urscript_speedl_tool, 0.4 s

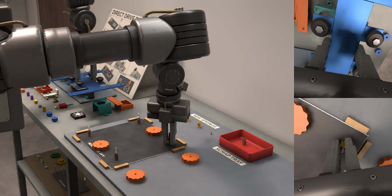R 60 563 1148, 3 99 10, 95 0 -30, 9. L -206 482 1419, 0 100 0, -85 0 -52, 44. Camera 1456, 0 36 93, 100 1 0

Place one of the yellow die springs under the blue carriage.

speedl(in_tool([-0.001, -0.001, -0.002, 0.00, 0.00, 0.00]), a=5) # right
rq_move(195) # right
speedl(in_tool([0.000, 0.000, 0.000, 0.00, 0.00, 0.00]), a=5) # left
rq_move(177) # left
